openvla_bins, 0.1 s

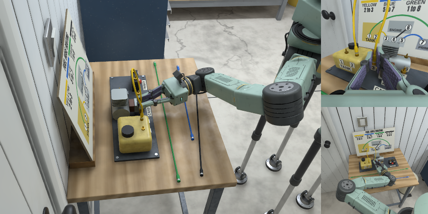R -56 -14 1087, -88 34 -33, -47 -67 57, 9. Base. Camera 845, 5 -71 -70

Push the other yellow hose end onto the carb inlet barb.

128 128 128 128 128 128 0 128 128 128
